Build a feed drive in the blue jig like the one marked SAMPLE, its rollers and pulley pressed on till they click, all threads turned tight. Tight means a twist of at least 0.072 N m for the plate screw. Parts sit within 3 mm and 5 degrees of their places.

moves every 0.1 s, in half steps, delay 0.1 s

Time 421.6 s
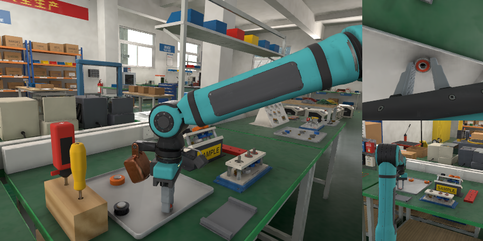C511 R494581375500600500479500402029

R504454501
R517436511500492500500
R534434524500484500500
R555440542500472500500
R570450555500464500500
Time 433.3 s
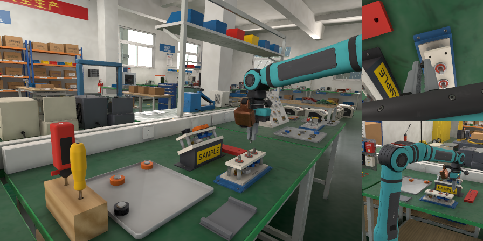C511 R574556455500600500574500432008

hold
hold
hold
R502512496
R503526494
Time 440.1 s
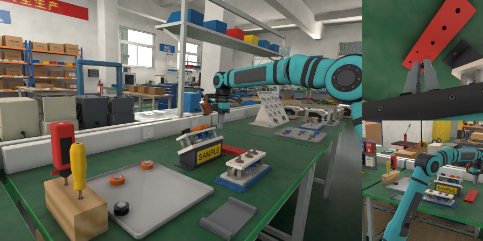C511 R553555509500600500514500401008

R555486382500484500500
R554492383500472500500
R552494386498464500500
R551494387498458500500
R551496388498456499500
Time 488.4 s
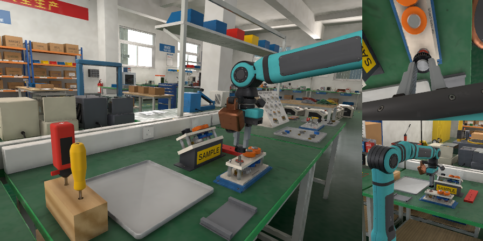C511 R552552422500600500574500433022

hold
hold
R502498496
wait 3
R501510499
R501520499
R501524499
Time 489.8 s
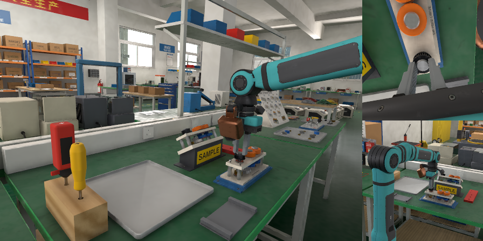C511 R552560422500600500574500433022

R501522499
R501524499
R501524499
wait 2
R501510499
R501500499497500500510
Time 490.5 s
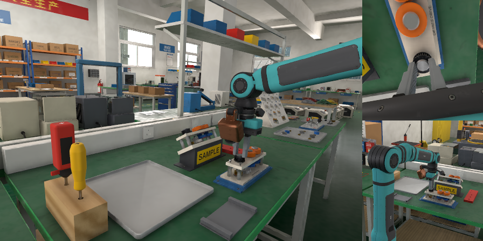C511 R552561422500600501574500433022

R501498499
R503498497500500500500
hold
R502494496
R500472497
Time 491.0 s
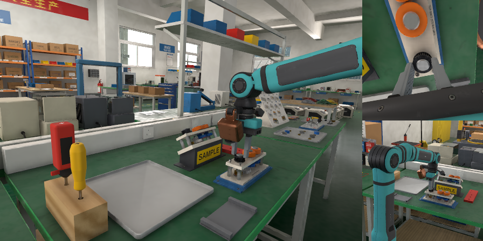C511 R552561422500600500574500433032

R493450495500502500526
R472436487500510500500
R446440476500522500500
R416450464500532500500
R395456456500538500500
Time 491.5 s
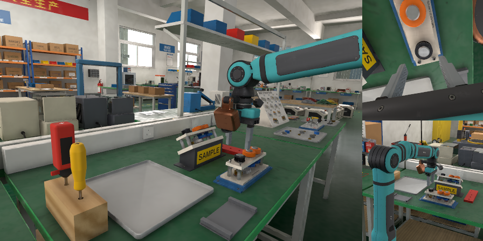C511 R543549418500600500566500425058

R385460450500542500500
R382462450499544502500
R383462449501544503500
R383462450501544503500
R383462449500544500500
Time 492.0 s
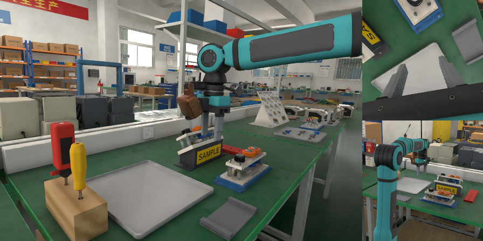C511 R516540407500600500536500407058

R382462450499544502500
R382462449499544502500
R384462451500544502500
R384462452500544500500
R384462450500542502500
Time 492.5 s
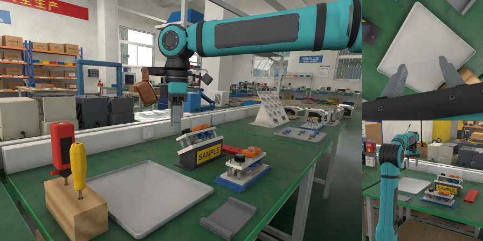C511 R491532397500600500505500400058

R383462449500542502500
R383460451500544502500
R383462452498544500500
R384462452498544500500
R382466450500544500500
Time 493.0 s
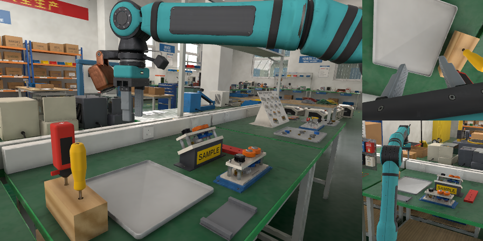C511 R461523384500600500467500406058

R383470450500544500500
R382486451500544500500
R390500454498542501500
R411508463498532501500
R440508475500522500500
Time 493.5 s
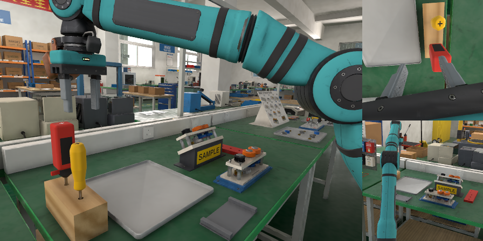C511 R436520374500600500439500421058

R470502488501512502500
hold
hold
hold
hold
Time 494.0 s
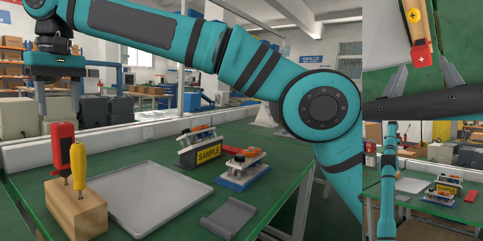C511 R430521372500600500433500426058

hold
hold
R504498502
R505496503
hold
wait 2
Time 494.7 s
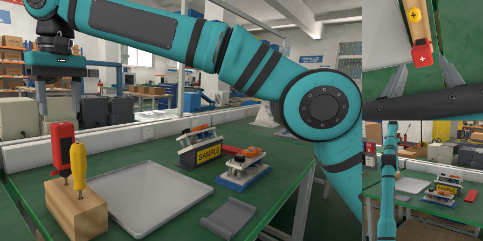C511 R430521372500600500433500426058

R501520501
R504544502500502500500
R504572502500504500500
R504586502500506500500
R504590502
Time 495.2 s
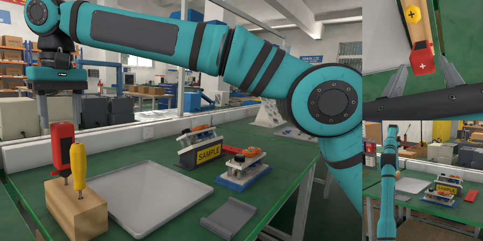C511 R431535372500600500431501427058

R504582502
R503560500
R503534500
R503512500
hold
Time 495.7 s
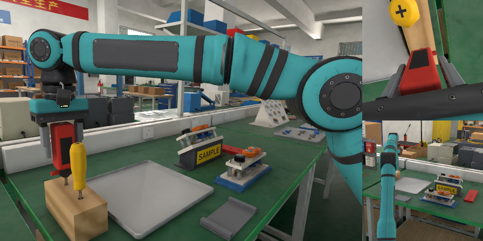C511 R431546372500600500431500427058

hold
R501498501500500500460
R501498501500500500460
R503498500499500501460
R503496500499500501460
R503494500500500500490
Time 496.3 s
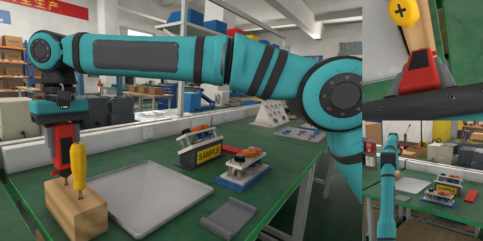C511 R431546372500600500431500428042

R503486500500500500490
R503474500500500500490
R503454500
R503440500
R503424500
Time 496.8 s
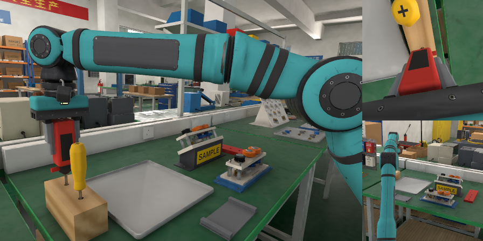C511 R431540372500600500431501427042

R504414502
R513410505
R525418512
R556440524
R588458538
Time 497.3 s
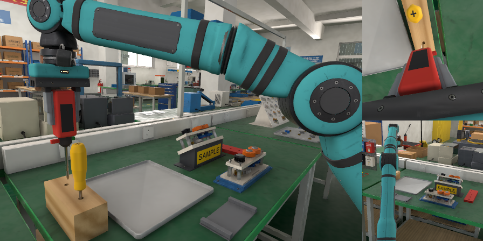C511 R435523374500600500431500427042

R612474545
R618480548
R619484550
R619486550
R622486550
